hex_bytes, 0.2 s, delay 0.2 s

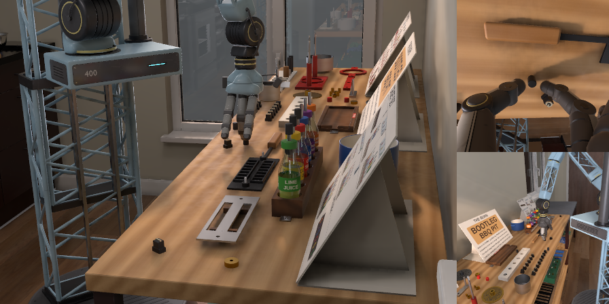R 34 505 1829, -2 100 -8, -23 -8 -97, 24, tips 0 -24 176, 30 124 157, 0 23 178, -30 124 157. Base. Camera 546, -1 30 96, 100 3 0

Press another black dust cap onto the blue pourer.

80380082D800800800EDA8008238008008008008007E3800800800800800800800
